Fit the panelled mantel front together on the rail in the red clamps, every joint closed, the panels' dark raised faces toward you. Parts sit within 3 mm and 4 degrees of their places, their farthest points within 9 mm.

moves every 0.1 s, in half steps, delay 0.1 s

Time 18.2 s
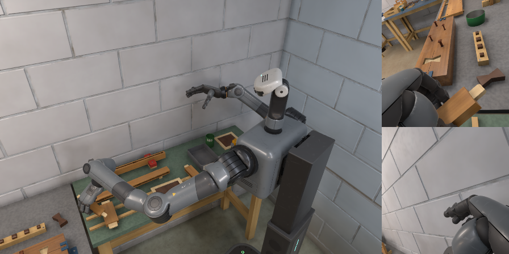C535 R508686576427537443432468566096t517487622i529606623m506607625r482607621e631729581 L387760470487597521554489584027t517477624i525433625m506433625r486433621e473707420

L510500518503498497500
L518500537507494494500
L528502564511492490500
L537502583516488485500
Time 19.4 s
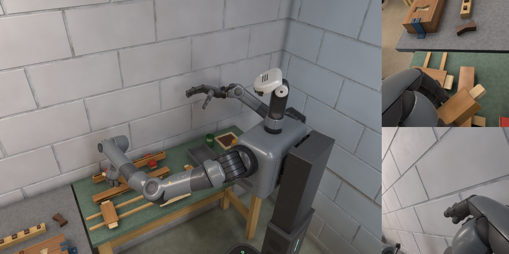C535 R508686576427537443432468566096t517487622i529606623m506607625r482607621e631729580 L408761516499591542530460587027t517477624i525433625m506433625r486433621e469711446

L552498597506486496500
L554498598503486499500
L560502596502488501500t503459483r500507497e509490572
L561500596500488504500
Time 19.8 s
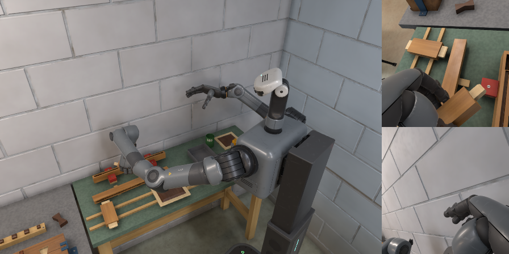C535 R508686576427537443432468566096t517487622i529606623m506607625r482607621e631729580 L419761537497589546519456588027t517477624i525433625m506433625r486433621e470711461

L563500593498488508500
L567500593499488511500i498524492r500506498e522482576
L574502589500488515500
L575500585497490521500e533478577
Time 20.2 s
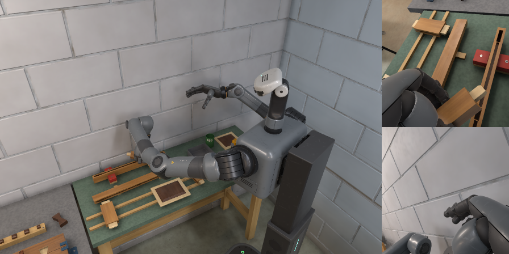C535 R508686576427537443432468566096t517487622i529606623m506607625r482607621e630729580 L433762558488589545513457589027t516477624i525433625m506433625r486432621e474708477

L581502581497490525500e539476577
L582500580498492532500e548474577
L579500567499496535500e550478569
L573498556500500538500e550478563
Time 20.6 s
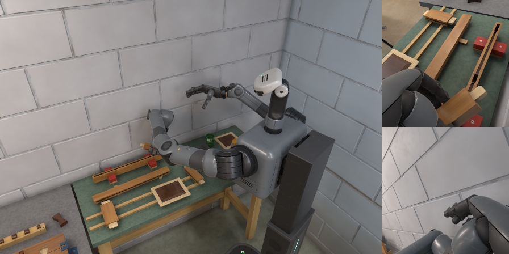C535 R508686576427537443432468566096t517487622i529606623m506607625r482607621e630729581 L449762575468585542514461591027t516477624i525433625m506432625r485432621e482703494

R499500497 L562498542502502538500e545478551
L553498533503504537500e543484542
L544496525503506537500e538488533
L537492519503510537500e531486528
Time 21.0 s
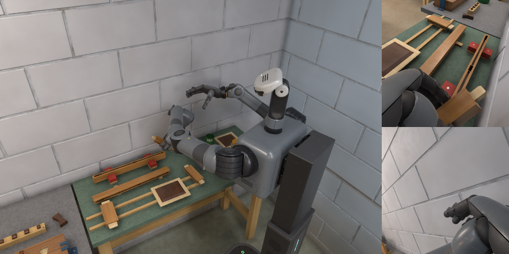C535 R509687576427537443432468566096t517487622i529606623m506607625r482607621e630729580 L461762585446572543526466590027t516477624i525433625m506432625r485432621e492698505

L529490513506512536500t506459483i498524491r500506498e520488518
L523488508506514534500e512488512
L514488502505514533500e509486509
L508486502505516533500e506490507
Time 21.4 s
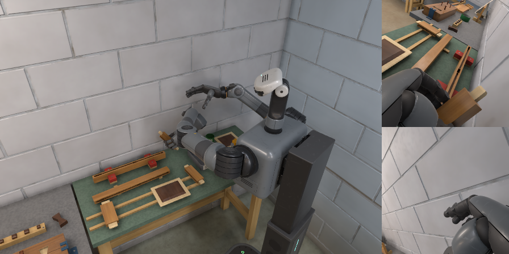C535 R509686576427537443432468566096t517487622i529606623m506607625r482607621e630729581 L468759589432554550542472586027t516477624i525433625m506433625r485432620e497696510

L501486498506518534500e497490501
R502500501 L495486496507520532500e492482498
L489484491506522529500e486472496
L482484487506522529500e484472492
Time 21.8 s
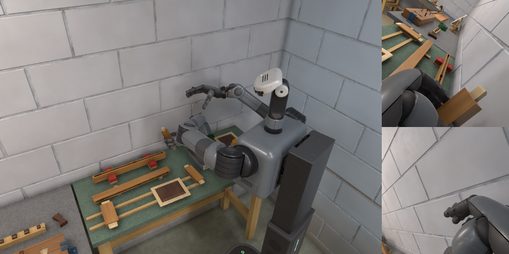C535 R509686576427537443432468566096t517487622i529606623m506607625r482607621e630729580 L468756589429534562559481578027t517477624i525433625m506433625r486432620e497693510

L477484483505524528500
L473486481505524528500e484476492
L469488481505524527500e489468495
L468496479504524524500e497474501
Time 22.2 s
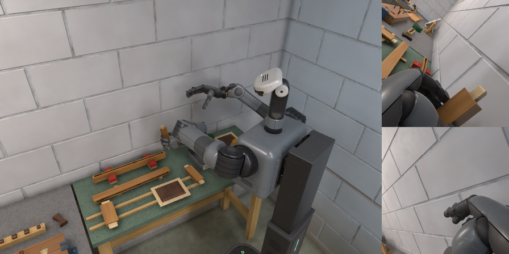C535 R509687576427537443432468566096t517487622i529606623m506607625r482607621e631729580 L463752586436516575575493565027t517477624i525433625m506433625r486432620e493687509

L475506482502518519500e505488504
L485516489501512512500e508506506
L494512495
hold
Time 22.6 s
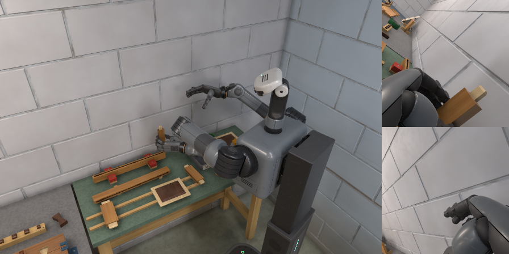C535 R509686576427537443432468566096t517487622i529606623m506607625r482607621e631729580 L458752583446506584584503554027t517477624i525433625m506433625r486432620e494684509

L500500500500500500500
L500500500
hold
L499502497504500502500
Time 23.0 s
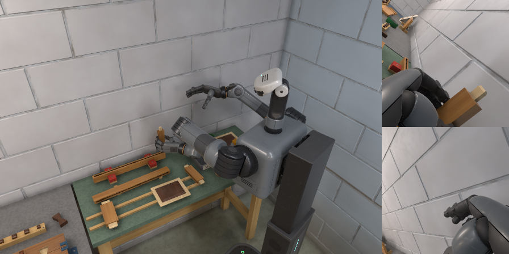C535 R509686576427537443432468566096t517487622i529606623m506607625r482607621e631729580 L458753583447506584585503553027t517477624i525433625m506433625r486432620e494684509

L498504495505502503500
L499506493507502503500
L500506496
L501512498504500502500
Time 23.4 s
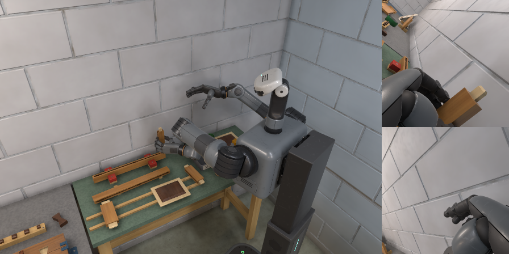C535 R509686576427537443432468566096t517487622i529606623m506607625r482607621e631729580 L458754582447502585585503553027t517477624i525433625m506433625r486432620e494686509

L501514498
L501518498t507459482r500505499
L500518500
L500518500
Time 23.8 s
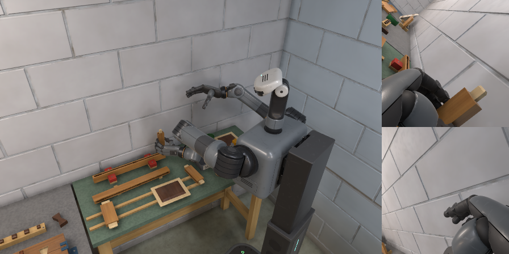C535 R509686576427537443432468566096t517487622i529606623m506607625r482607621e631729580 L458757582447500585585503553027t517477624i525433625m506433625r486432620e495689509

L501516498
L503512499
hold
hold
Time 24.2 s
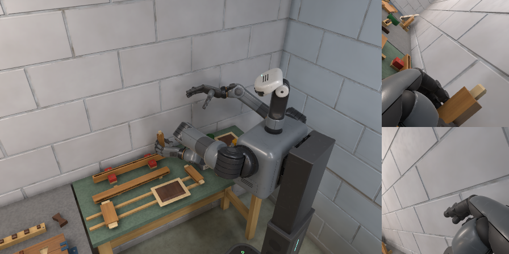C535 R509686576427537443432468566096t517487622i529606623m506607625r482607621e631729580 L458759582447499585585503553027t519476624i525432625m506433625r486432620e495692509

L504516502t504459482i498525490m500514494r500505499
L504524502
L504530502496502498500
L504532502
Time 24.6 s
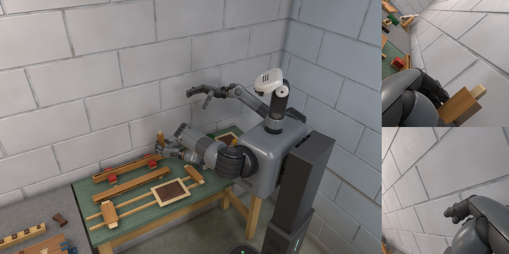C535 R509686576427537443432468566096t517487622i529606623m506607625r482607621e631729580 L458760582447499585585503553027t519476624i525432625m506433625r486432621e496693509

L503530503496500498500
L504528502496500498500t503460483r500505499
L504524500
Lt503459482m500512495
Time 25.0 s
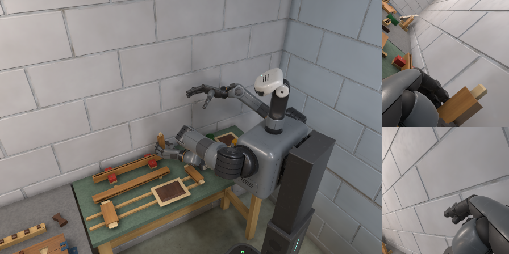C535 R509686576427537443432468566096t517487622i529606623m506607625r482607621e631729580 L458763582447499585585505553027t519476624i525432625m506433625r486432621e497696510

R494502504 L502522501495500496500
hold
hold
L501520498
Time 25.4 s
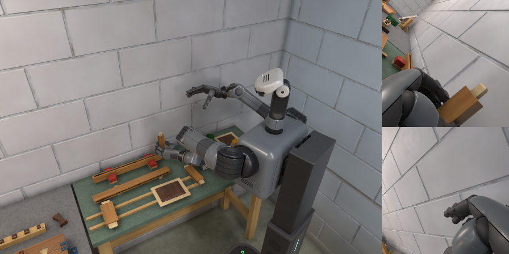C535 R509686576427537443432468566096t517487622i529606623m506607625r482607621e630729580 L458763582447500585585506553027t520476624i525432625m506433625r486432621e498697510

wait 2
L500510500499500497500t501468489i498520494m500509497r500504499
L500502500500500500500t500489498i499507499m500503499r500501500
L500502500t500501500i500499500m500499500r500499500
R497500501 Lt500501500i500499500m500499500
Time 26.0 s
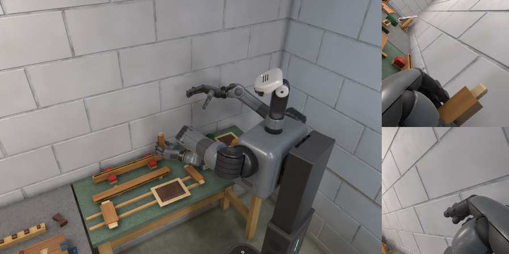C535 R509686576427537443432468566096t517487622i529606623m506607625r482607621e630729580 L458763582447500585585506553029t520477624i525432625m506432625r486432621e497696510

Lt500501500i500498500m500498500r500498500
L502498496t500501500i500498500m500498500r500497500
L510494487t500505499i500495499m500495499r499494500
L518490475498498499500t498509499i501490499m500490499r499490500
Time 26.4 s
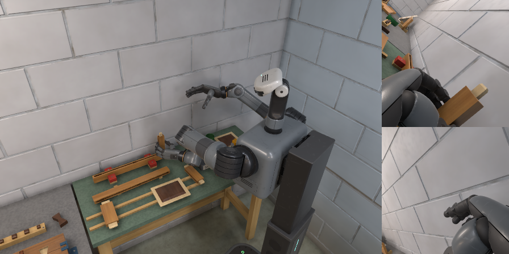C535 R508686576427537443432468566096t517487622i529606623m506607625r482607621e630729581 L458763582447500585585506553034t520480624i526428625m506429625r485429621e497696510

L532492469494494495500t497512500i501487500m500486500r499486500
L540494470490490489500t497514500i501485500m500484500r499484500
L545504479485486484500t498514500i501486500m500485500r499485500
R502500501 L549510489481484480500m500491500r499491500
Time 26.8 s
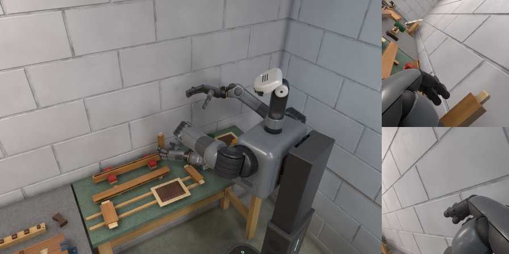C535 R508686576427537443432468566096t517487622i529606623m506607625r482607621e630729581 L465762575443508582582504557066t517494624i527412625m506412624r484411621e496691510

L553518496478484477500
L552520493476484476500t500501500i500499500
L550520488474486475500
L548518482474488475500
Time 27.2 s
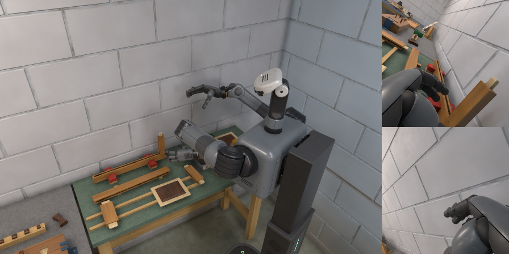C535 R509686576427537443432468566096t517487622i529606623m506607625r482607621e630729581 L476767573437532571575501566079t517501623i528406625m506406625r483405621e497689511

L547516480472492474500
L545514474472494474500
R498500499 L540510470472496474500
L538506465472498474500
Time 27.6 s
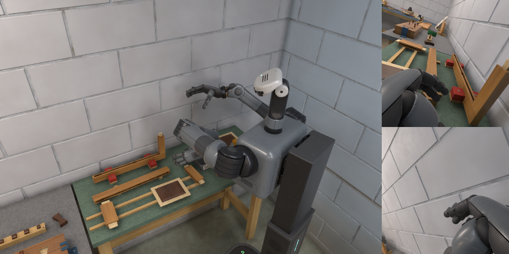C535 R509686576427537443432468566096t517487622i529606623m506607625r482607621e630729581 L486771568442557558571501570079t517501623i528406625m506406625r483405621e496688510

L535502461472502474500
L533498458472504474500
R501500498 L532496455472506474500
L532498453474508475500
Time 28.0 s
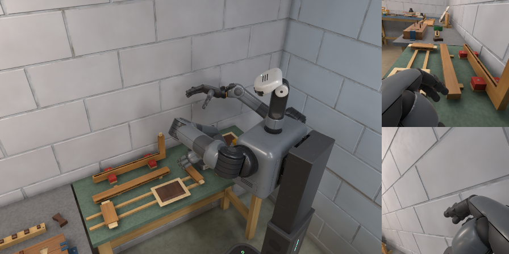C535 R508686576427537443432468566096t517487622i529606623m506607625r482607621e630729581 L495772559456578545572502569079t517501623i528406625m506406625r483405621e491684507

R502500501 L532500453473510477500
L531504457473512477500
L529510461473512477500
L527518464475512478500
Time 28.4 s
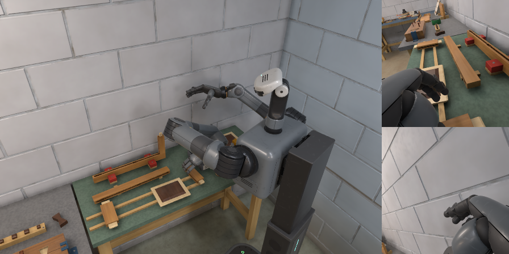C535 R509686576427537443432468566096t517487622i529606623m506607625r482607621e631729581 L502773548474592530578501563079t517501623i528406625m506406625r483405621e485681503

L523518473482510483500
L516514485487508490500
L508506493
hold
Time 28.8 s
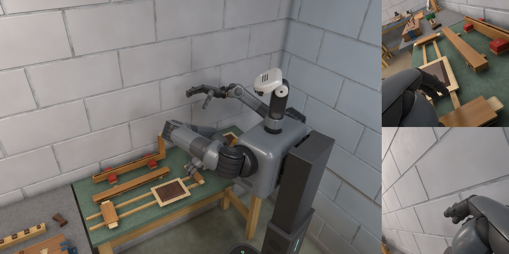C535 R509686576427537443432468566096t517487622i529606623m506607625r482607621e631729581 L507776543486597520582500557079t517501623i528406625m506406625r483405621e483682500

hold
hold
R503512512494504499500t500502501i500498501m500497500r500497500 L498510499t500497500i500502500m500503500r500502500
R510528531487508499500t500504501i500496501m500495500r500495500 L498522499t500494500i500504500m500505500r500504500
R517548554480514495500t500504501m500495500r500495500 L498528499i500505500m500505500r500504500
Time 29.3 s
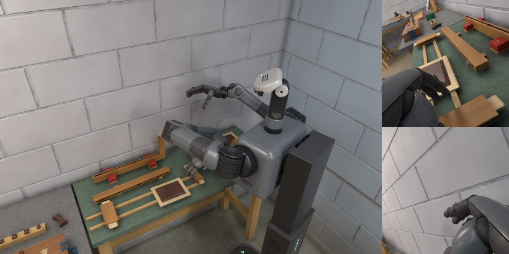C535 R509687577427537443432469567096t517488622i529606624m506606625r482606621e631730580 L507777543486597520582500557077t517500623i528406625m506406625r483406621e483683501

R524560568472518494500t500504501i500495500m500495500r500495500 L497528501t500495500i500504500m500505500r500504500
R528570577468520494500t500506501i500497500m500499500 L499528502t500495500i500505500m500505500r500504500
R530574578469520497500t500513502i500494501m500498500 L499526502t500495500i500505500m500505500r500505500
R531574576469520495500t500501500i500499500e524524463 L497524501t500495500i500505500m500505500r500505500
